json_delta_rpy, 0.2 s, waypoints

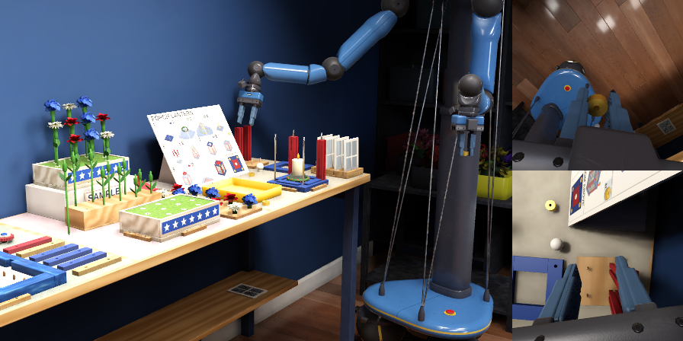R 619 -526 1033, 37 14 -92, 50 -86 7, 42. L 387 371 1008, 6 2 -100, 83 -55 3, 24. Base. Camera 2373 1709 1425, -62 -76 -21, -78 63 0

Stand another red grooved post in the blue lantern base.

{"right": {"position": {"x": 1.7, "y": -31.8, "z": -2.0}, "rotation": {"roll": 2.8, "pitch": 0.7, "yaw": -8.3}}, "left": {"position": {"x": 0.0, "y": 0.3, "z": 0.0}, "grip": 0.00}, "base": {"forward": 0.0, "left": 0.2, "turn_left": 0.0}}
